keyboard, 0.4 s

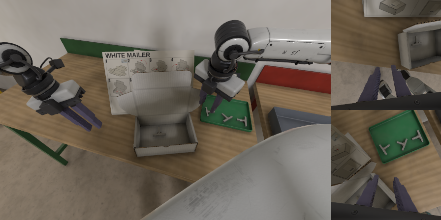R 158 369 357, 8 97 23, 68 12 -73, 40. L -250 390 279, 31 95 3, 95 -31 9, 30. Base. Head -30 48. Camera 553, 0 74 67, 100 0 0

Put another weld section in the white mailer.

R> d66 f18 w49 k6 e24 j5 z6
